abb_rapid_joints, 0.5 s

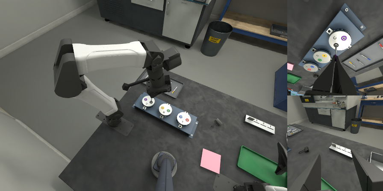R joints -65 3 143 61 18 54, 283 -368 128, 80 53 -27, 58 -81 14, 75. L joints 37 -19 122 65 84 -23, 220 179 113, 12 -22 -97, 87 49 0, 4. Camera -99 36 633, 48 28 -83, 51 -86 0
T_ROB_R: MoveAbsJ [-64.8,3.4,142.9,60.5,17.7,53.8], vmax, fine, tool0;
T_ROB_R: g_MoveTo 75.0;
T_ROB_L: MoveAbsJ [37.1,-19.4,121.7,64.5,84.2,-23.1], vmax, fine, tool0;
T_ROB_L: g_MoveTo 3.9;

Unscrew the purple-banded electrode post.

T_ROB_L: MoveAbsJ [37.6,-18.8,121.2,66.2,99.1,35.8], vmax, fine, tool0;
T_ROB_L: g_MoveTo 0.6;
